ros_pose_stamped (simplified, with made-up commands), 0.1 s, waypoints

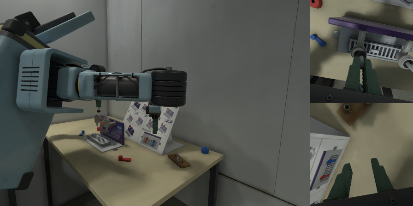R 395 -439 141, 0 1 -100, -96 -28 -1, 34. L 486 -29 218, 0 2 -100, -44 -90 -1, 6. Base. Camera -307 -712 376, 92 36 -14, 37 -93 1
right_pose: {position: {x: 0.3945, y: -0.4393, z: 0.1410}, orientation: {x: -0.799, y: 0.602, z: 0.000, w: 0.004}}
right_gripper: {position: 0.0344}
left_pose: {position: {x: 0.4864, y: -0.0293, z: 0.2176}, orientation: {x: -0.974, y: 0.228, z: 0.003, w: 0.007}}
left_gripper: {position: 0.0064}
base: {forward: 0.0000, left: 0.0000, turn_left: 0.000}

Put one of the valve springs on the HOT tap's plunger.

right_pose: {position: {x: 0.3844, y: -0.5396, z: 0.0945}, orientation: {x: -0.707, y: 0.707, z: -0.001, w: 0.004}}
left_pose: {position: {x: 0.4866, y: -0.0291, z: 0.2172}, orientation: {x: -0.973, y: 0.231, z: 0.004, w: 0.004}}
left_gripper: {position: 0.0000}
base: {forward: -0.0003, left: 0.0000, turn_left: 0.000}
